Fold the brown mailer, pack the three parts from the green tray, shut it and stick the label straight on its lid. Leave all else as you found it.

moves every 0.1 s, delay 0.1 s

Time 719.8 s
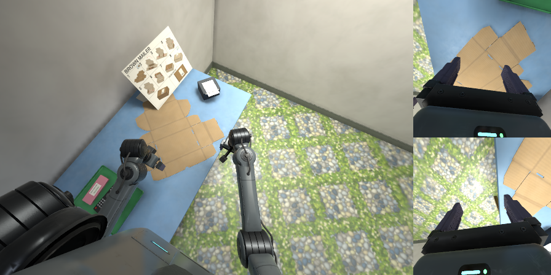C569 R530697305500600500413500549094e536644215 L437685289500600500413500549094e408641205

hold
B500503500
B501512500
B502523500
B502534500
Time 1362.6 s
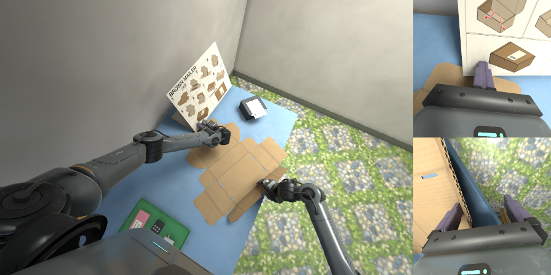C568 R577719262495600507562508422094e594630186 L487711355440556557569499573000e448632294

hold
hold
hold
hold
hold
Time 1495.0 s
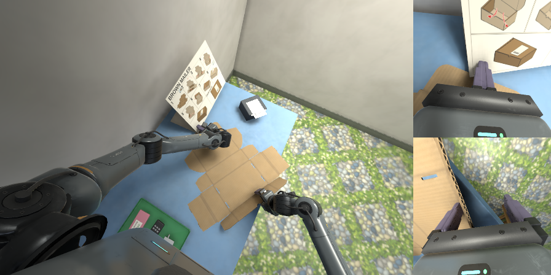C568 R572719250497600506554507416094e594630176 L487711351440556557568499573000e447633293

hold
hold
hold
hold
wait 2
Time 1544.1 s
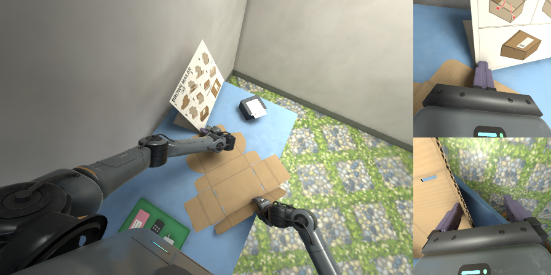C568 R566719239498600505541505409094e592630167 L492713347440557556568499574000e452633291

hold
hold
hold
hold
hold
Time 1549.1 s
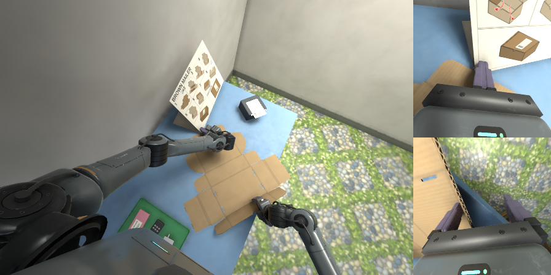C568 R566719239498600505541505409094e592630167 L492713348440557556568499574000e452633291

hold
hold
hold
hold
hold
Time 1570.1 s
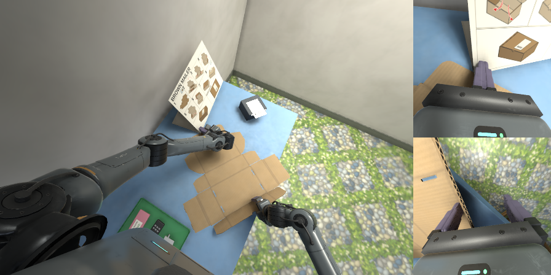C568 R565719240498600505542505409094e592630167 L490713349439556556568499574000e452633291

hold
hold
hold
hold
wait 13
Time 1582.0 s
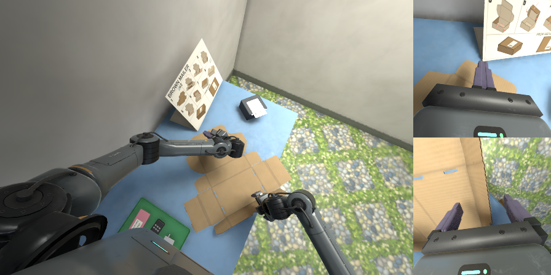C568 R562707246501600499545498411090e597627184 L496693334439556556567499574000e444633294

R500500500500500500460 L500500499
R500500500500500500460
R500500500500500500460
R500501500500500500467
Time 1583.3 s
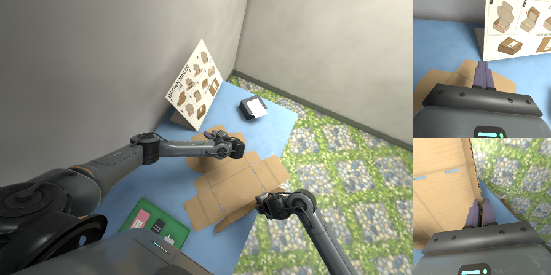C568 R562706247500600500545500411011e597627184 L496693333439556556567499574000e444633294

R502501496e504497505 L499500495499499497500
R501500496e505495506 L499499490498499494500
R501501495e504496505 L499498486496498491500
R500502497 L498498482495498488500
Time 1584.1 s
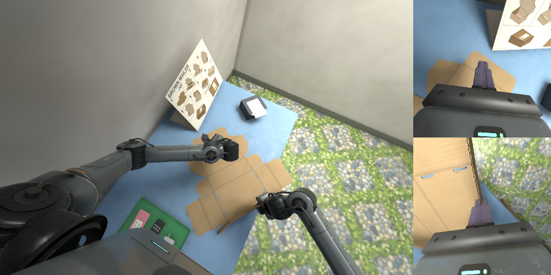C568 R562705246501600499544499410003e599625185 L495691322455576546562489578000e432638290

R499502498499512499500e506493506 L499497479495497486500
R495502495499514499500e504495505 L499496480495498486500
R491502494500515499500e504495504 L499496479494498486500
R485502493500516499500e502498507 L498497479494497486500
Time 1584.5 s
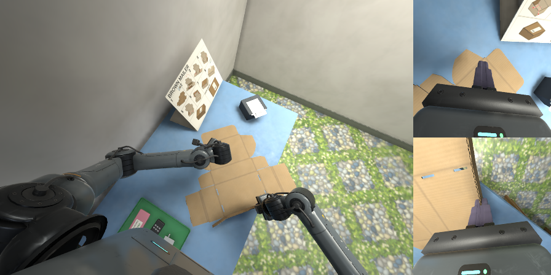C568 R561705245501600499528499404003e601622187 L495689313472588538555483581000e422641283

R479502494500516499500e499500511 L499496479495497486500
R473502495500516499500e497501516 L499495480495497486500
R469502495500515499500e496501521 L499495480495497486500
R467502494500514500500e495502524 L499496479495498486500
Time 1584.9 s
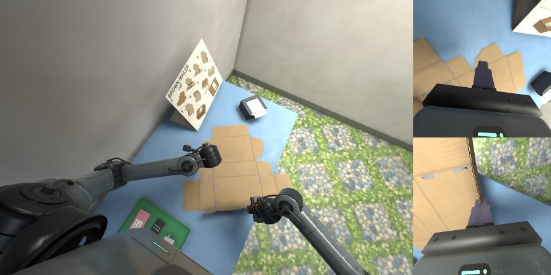C568 R551705243501600499504499400003e602621192 L495687303490595529547479586000e413644272

R466503493500513500500e493502526 L499495479495498486500
R466503493500512500500e490501529 L499494479495497486500
R465503494499511500500e487502531 L499494480495497486500
R464503495499510500500e484502534 L499496482495498488500
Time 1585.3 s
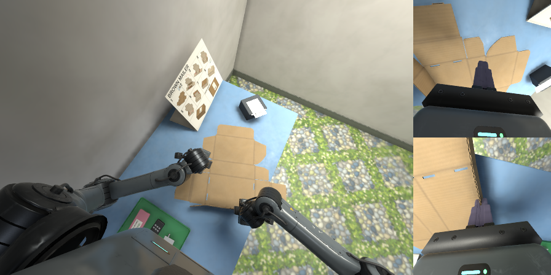C568 R537705240501600499484500401003e599621203 L495684294511597521539476589000e406647257

R464503495500510500500e483501535 L499496485496498490500
R468503496500509500500e482501531 L499497490498498493500
R473503497499507501500e483500526 L499498494499499496500
R480503498499504501500e487499519
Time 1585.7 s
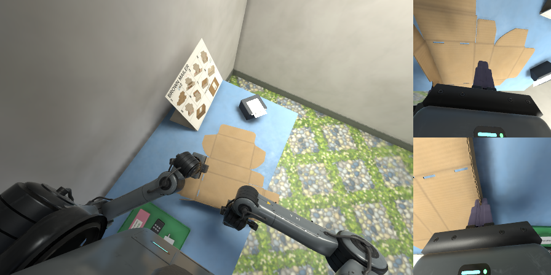C568 R523705239502600499470500405003e592621218 L494683288523596517533476591000e405647238

R487503498499502501500e492499512
R493504498e496498507 L499501500500500500500
R496505498e499496505
R497506498e500496505 L499500499
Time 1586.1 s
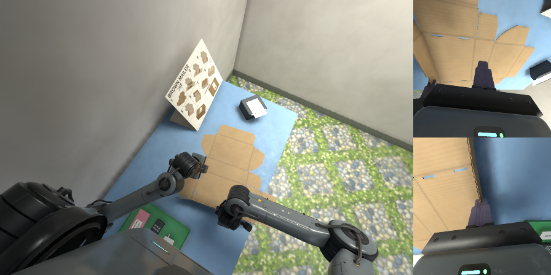C568 R519705239502600499467499406003e588620225 L495682288524596517533476591000e405647235

Re500497504
R497507499
hold
hold
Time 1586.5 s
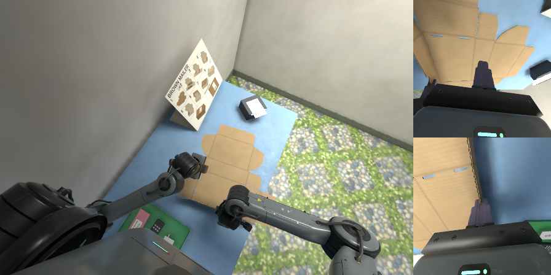C568 R519705239501600499467499406003e588618227 L495682288524596517533476591000e405647235

hold
R497507498
hold
L498499500
L497499500
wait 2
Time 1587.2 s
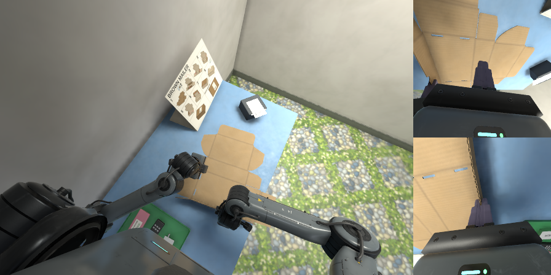C568 R519705239501600499467499406003e588618227 L494682288524596517533476591000e405647235

hold
R499506497499500499540e499499503
R501505496498500499540e499496506
R501504494498500499540e499495507
R500502492498500499540e498496507
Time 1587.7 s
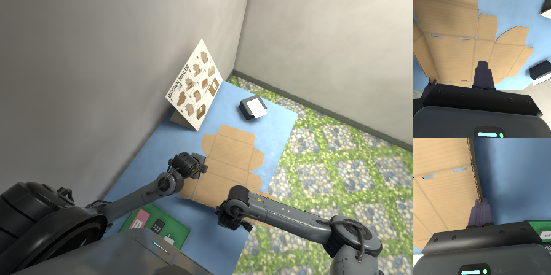C568 R519705239501600499467499406003e589617228 L494682288524596517533476591000e405647235

R499498491499499499540e497495508
R498491495500499500540e498491510
R498486496500500500533e498486515
R498485496e497484517
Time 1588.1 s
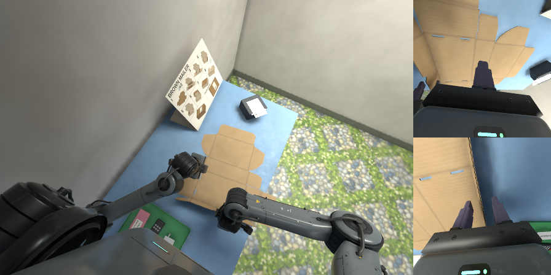C568 R519703236502600498468499405051e588614232 L494682288524596517533476591000e405647235

R499490497e497489511
hold
L500501500
hold
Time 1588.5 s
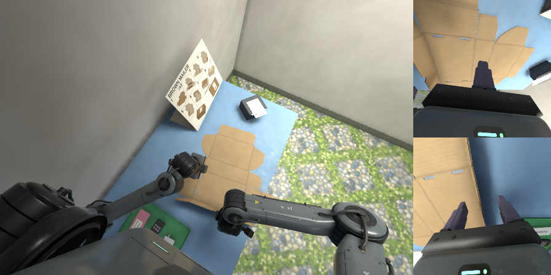C568 R519699234502600498467499405070e588609236 L494682288524596517533476591000e405647235

hold
hold
R500500501
R500500502
R500500502
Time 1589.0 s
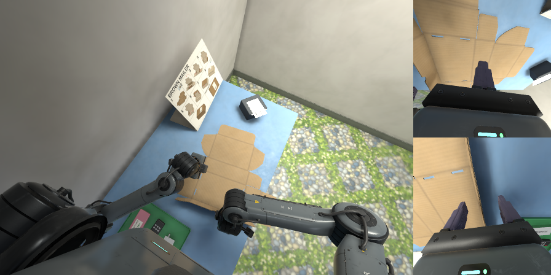C568 R519699235502600498467498405070e588609236 L494682288524596517533476591000e405647235

hold
hold
R500499500 L500499500
R500495500e499495501 L500495500e501495501
R500488500e499488501 L500488500e501488500
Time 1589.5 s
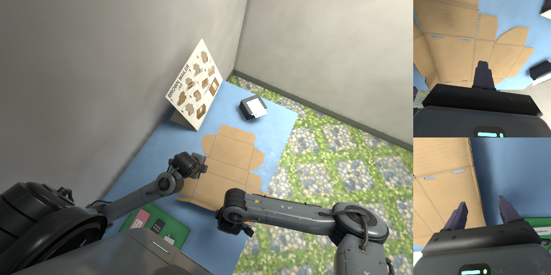C568 R519698235502600498467498405070e588609236 L494682288524596517533476591000e405647235

R500481500e499482501 L500481500e500482501
R500476500e500479501 L500476500e499480504
R500476501e500478501 L500476500e500480503
R500479501e500480501 L500480500e501480500
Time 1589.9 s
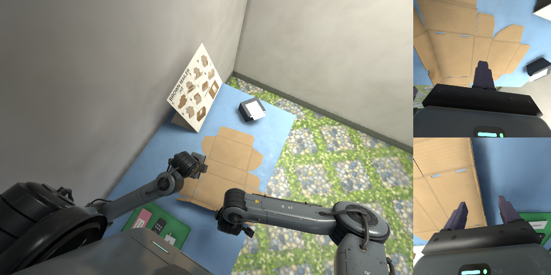C569 R520697233502600498468498405070e589609235 L496680287524596517532476591000e406648234

R500480500e499481500 L500481500e501480500
R500480499e500480500 L500480500e500480500
R500481500e500480500 L500480500e500480500
R500481500e500481500 L500481500e500480500
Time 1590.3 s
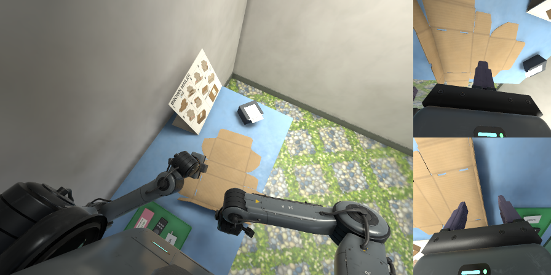C569 R520696233502600498467498405070e590608235 L496679286524596517533476591000e407647234

R500482500e499481499 L500482500e501480499
R500487500e499483498 L500487500e502480494
Le501488495
hold
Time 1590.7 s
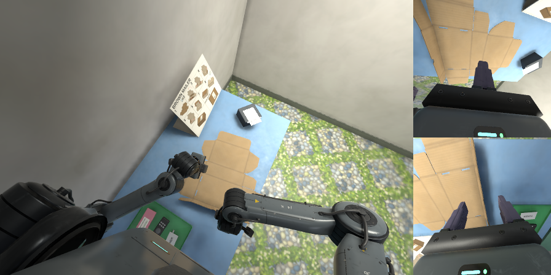C569 R516700232502600498466498406070e585610233 L492683286524596516534476591000e402649234

hold
hold
hold
B500499501
B499496510
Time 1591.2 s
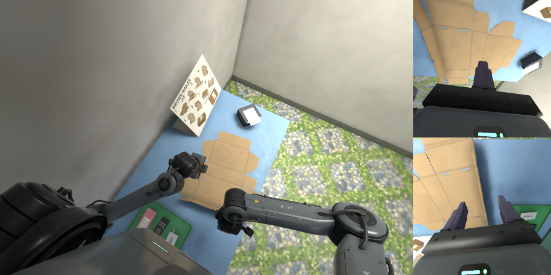C569 R516701232502600498466498406070e585611233 L492684286524596516534476591000e402649234

B499489527
B498481545
B498476556
L501500499 B498475558
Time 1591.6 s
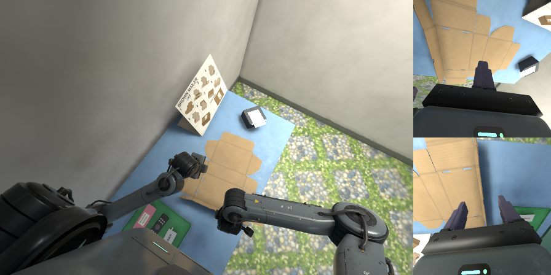C569 R516701232502600498468498405070e585611234 L491684285524596517532476592000e403649231

B498477553
B498482542
B499490525
hold
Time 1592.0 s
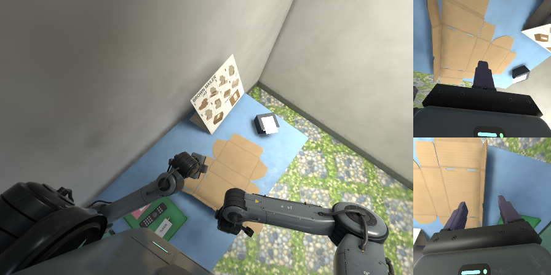C569 R518700233502600498468498405070e587610235 L493683286524596517532476592000e404648232

hold
hold
hold
hold
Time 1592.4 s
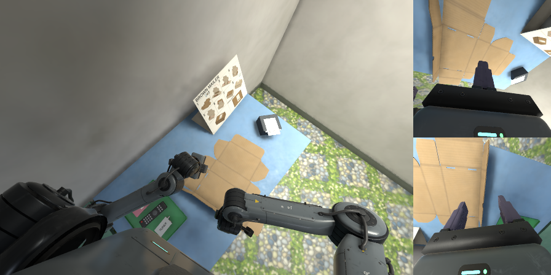C569 R518700233502600498467498406070e587610234 L493683286524596517533476591000e404648234

hold
R508503502500507500460e507494498 L506510495500502500500
R518506505500515500460e515492491 L513523489500505500500
R529508508500523500460e524494479 L522536483500508500500
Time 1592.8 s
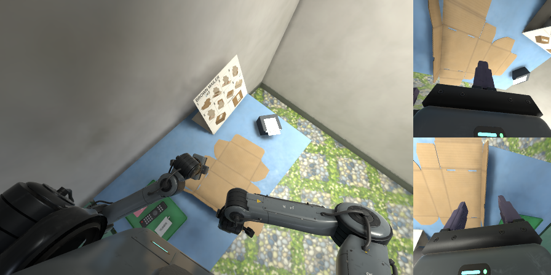C569 R520701234502600498460498408070e588609234 L495687285524596516535476590000e405648233

R535511510501529500500e528495471 L526545479500510500500
R539512511501532500460 L528548477500511499500
R539512511501533500460 L527547477500510499500
R538512512501533500500 L522539481500508500500
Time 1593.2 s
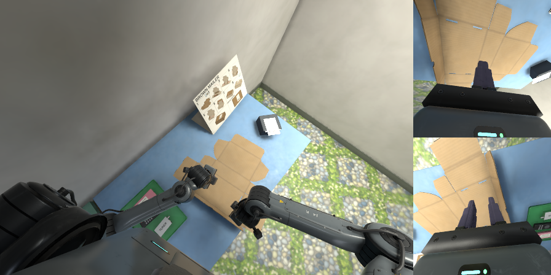C569 R536706238501600498424499435030e599606222 L507706276527596512548476584000e412649226

R538512512501532500500 L515527488500506500500
R538513512501532500500 L508513494
R539513511501532500500e511496479 L502504498500501499500
R538512511501532500500e509496482 L500500500
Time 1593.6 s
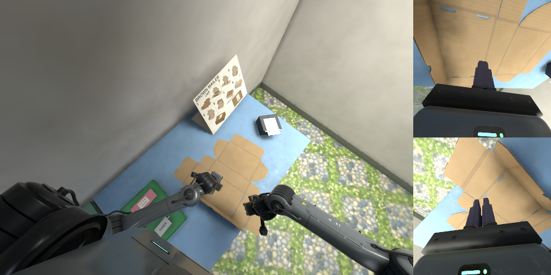C569 R553711243500600498402500480002e606605209 L512716271527596510554476581000e418650225

R539512512501533500500e507498483
R539512511501533500500
R537511511501531500500
R529509509500525500500
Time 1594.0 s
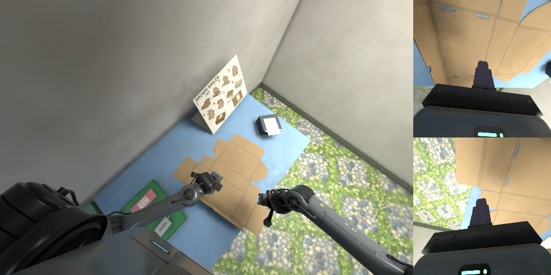C569 R570717248500600500405500530000e610604202 L512716271528595510554476580000e418650225

R521507507500518500500
R511504504501509500500
hold
hold
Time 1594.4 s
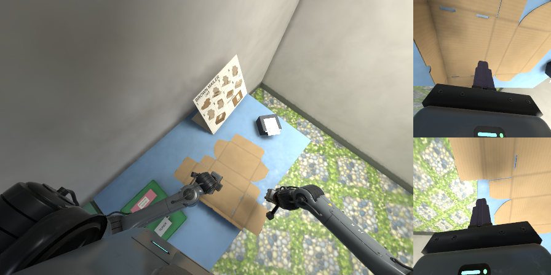C569 R578719250499600500414500551000e610605199 L512716271528595510554476580000e418650225

hold
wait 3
L501500500
hold
hold
